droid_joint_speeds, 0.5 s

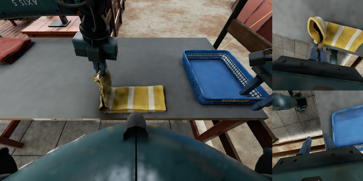R joints 108 90 -92 133 -78 102 -45, 291 -346 960, -1 0 -100, 100 1 -1, 45. L joints 109 33 -96 111 -75 97 -103, 394 123 976, 0 15 -99, 0 -99 -15, 7. Torso joints 321. Base. Head 0 52. Camera 104 0 1242, 62 0 -79, 0 -100 0

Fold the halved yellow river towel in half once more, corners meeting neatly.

[0.00, 0.00, 0.00, 0.00, 0.00, 0.00, 0.00, 0.59, -0.06, -0.22, -0.06, -0.09, -0.05, 0.00, 0.11, 1.00, 0.000, 0.000, 0.000, 0.000, 0.00, 0.00]
